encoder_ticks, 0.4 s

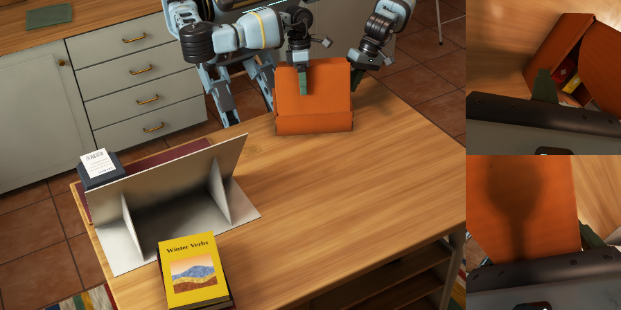R joints 133 19 -91 107 84 -93 27, 493 -40 148, 26 -7 -96, 84 -48 26, 92. L joints 120 47 -89 108 100 -66 59, 509 131 88, 2 -44 -90, 1 -90 44, 0. Torso joints 310. Base. Camera 1814 -822 1163, -71 28 -64, 43 90 -9
3557,2264,1015,3269,3002,986,2358,92,3417,2581,1032,3272,3186,1295,2714,0,310,0,0,2048

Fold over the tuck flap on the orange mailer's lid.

3541,2276,1021,3258,3015,1002,2340,90,3415,2575,1029,3264,3186,1292,2713,0,311,0,0,2048
